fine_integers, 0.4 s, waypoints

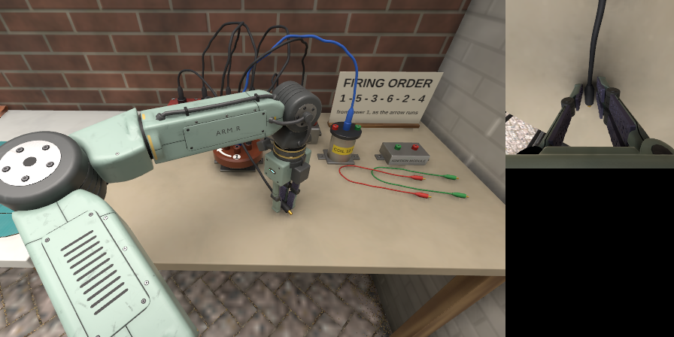R 641 -42 870, 1 1 -100, 68 -73 0, 24. Base. Camera 241 5 1308, 76 4 -64, 6 -100 0
64117,-4188,86972,-29155,-11527,-243,2358,0,0,0

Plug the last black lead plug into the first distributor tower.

64108,-4187,86999,-29160,-11519,-241,0,1,-7,0
